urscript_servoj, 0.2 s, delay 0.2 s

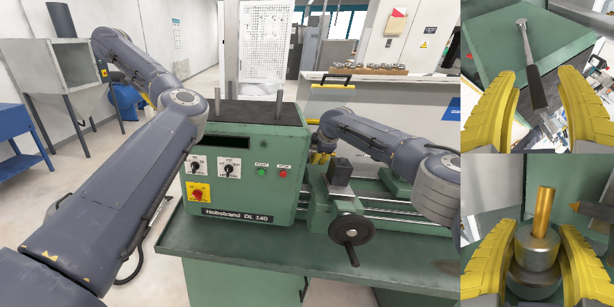R joints 93 3 -100 35 101 -62 -47, 932 -48 299, 59 11 -80, -79 -15 -60, 61. L joints 100 1 70 68 70 146 161, 740 497 511, 55 -28 -79, 84 16 52, 62. Camera 105 31 719, 82 30 -49, 34 -94 0
servoj([1.6285, 0.0453, -1.7483, 0.6064, 1.7687, -1.0856, -0.8177]) # right
rq_move(114) # right
servoj([1.7425, 0.0111, 1.2197, 1.1846, 1.2262, 2.5536, 2.8060]) # left
rq_move(113) # left

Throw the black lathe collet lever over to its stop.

servoj([1.6317, 0.0545, -1.7533, 0.6283, 1.7573, -1.0759, -0.8011]) # right
rq_move(145) # right
servoj([1.7433, 0.0105, 1.2207, 1.1861, 1.2244, 2.5541, 2.8043]) # left
rq_move(115) # left
